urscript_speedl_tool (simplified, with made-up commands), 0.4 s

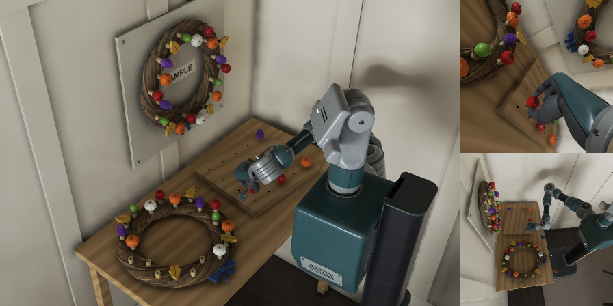R 71 1212 1341, 25 91 33, -75 -3 66, 16, tips 15 26 124, 15 68 125, 7 44 66, -10 41 59, -22 41 53. Base. Camera 1317, 0 62 78, 100 0 0

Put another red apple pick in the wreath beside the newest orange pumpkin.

speedl(in_tool([0.151, 0.051, -0.157, -0.06, 0.20, -0.17]), a=5)
rq_move(253)
set_thumb([0.000, 0.000, 0.000])
set_index([0.000, 0.000, 0.000])
set_middle([0.000, 0.000, 0.000])
set_ring([0.000, 0.000, 0.000])
set_little([0.000, 0.000, 0.000])
set_base([0.000, 0.000, 0.000])
